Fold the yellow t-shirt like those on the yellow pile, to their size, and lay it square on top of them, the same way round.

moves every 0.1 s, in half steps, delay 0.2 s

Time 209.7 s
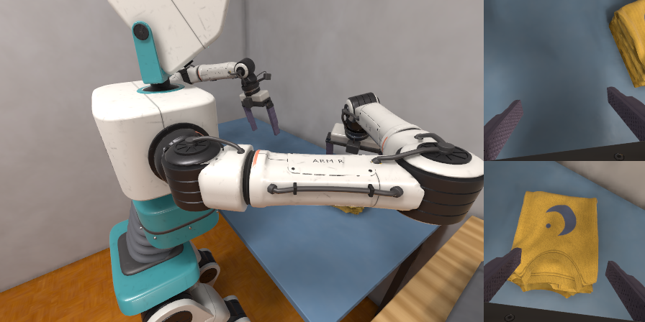C530 R584599405527587540583500444128e554542303 L515591467529596504559485421128e426536497

R490500497 L477500508
hold
L500500500
hold
R500500498498500500500
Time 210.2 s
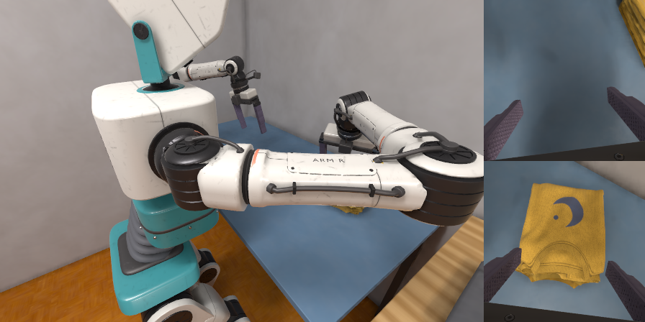C530 R580599403527588539583500444128e554542302 L507590470526596502557486419128e421536498

R497498492498502502500
R493492483496504504500
R491486471493508505500
R487484463493512507500
R484482456491514507500
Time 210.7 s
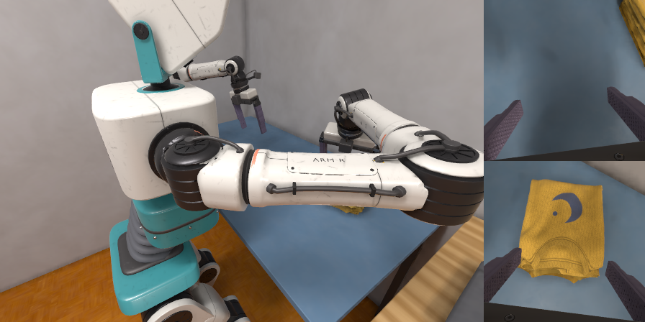C530 R579598400526590535581500441128e554541301 L507590470526597502558486419128e421536498

R482482452491514509500
R478482450491512509500
R475482447489512509500
R473482445489514509500
R471482441489514509500
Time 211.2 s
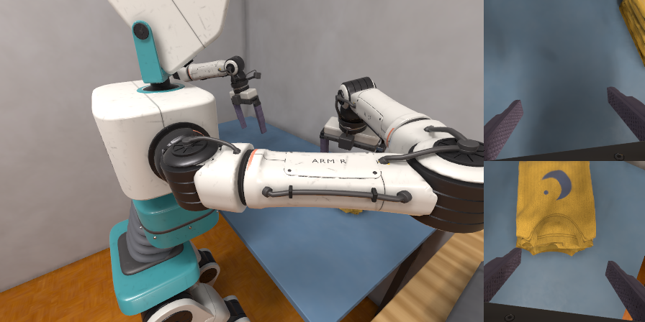C530 R574593387522594525573501431128e552537295 L507590470526597502558486419128e421536498

R469484439489514509500
R467484439491514509500
R465486439491512509500
R467488441491512509500
R472490451491510507500
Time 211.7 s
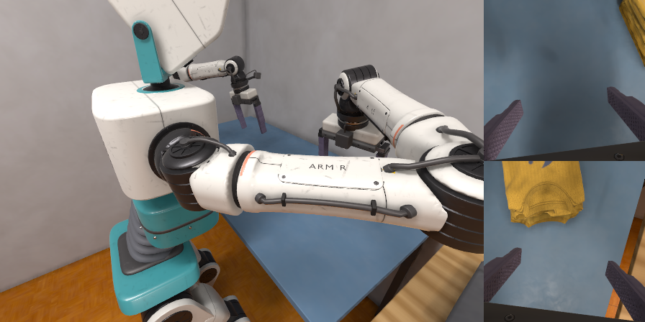C530 R565588370517597515563500422128e549536287 L507590470526597502558486419128e421536498

R479494466493506505500
R490496483e493492487
hold
R500500500
hold
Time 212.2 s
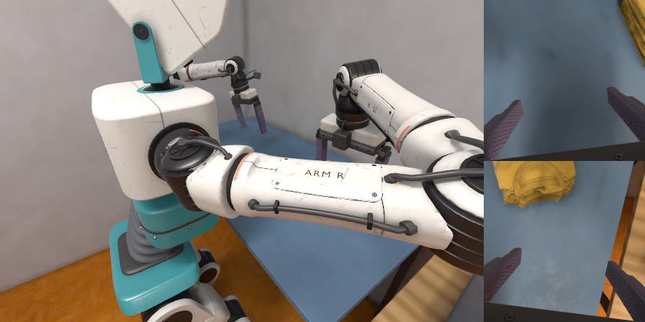C530 R560587362514599510559500419128e546534282 L507590470526597502558486419128e421536498

hold
hold
hold
hold
hold
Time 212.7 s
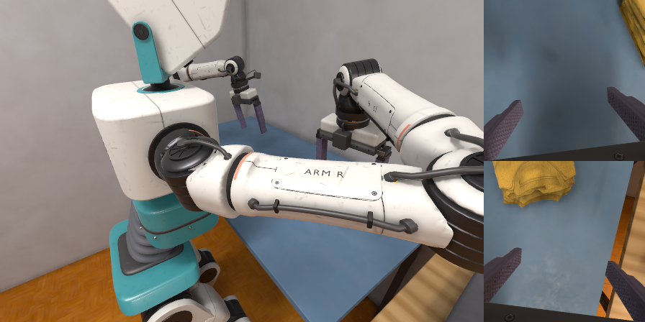C530 R560587362514599510559499419128e546534282 L507590470526597502558486419128e421536498

hold
hold
hold
hold
hold
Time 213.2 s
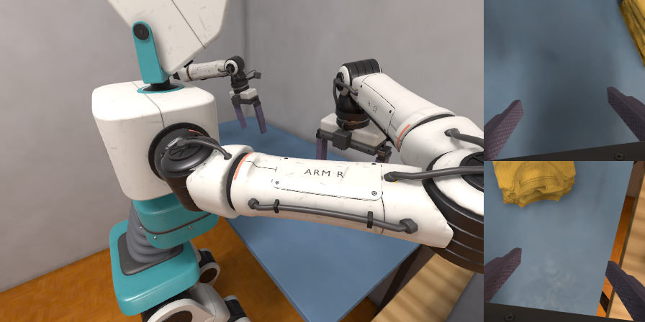C530 R560587362514599510559499419128e546534282 L507590470526597502558486419128e421536498

done
